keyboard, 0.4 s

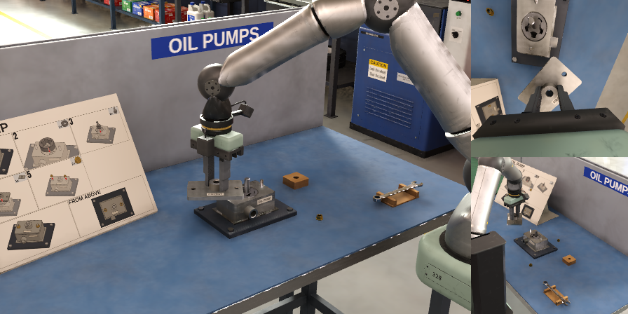R -34 595 1247, 0 100 0, 76 0 -65, 31. Base. Camera 734, 0 39 92, 100 -1 0

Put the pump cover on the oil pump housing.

> d45 f2 w77 q20 x31
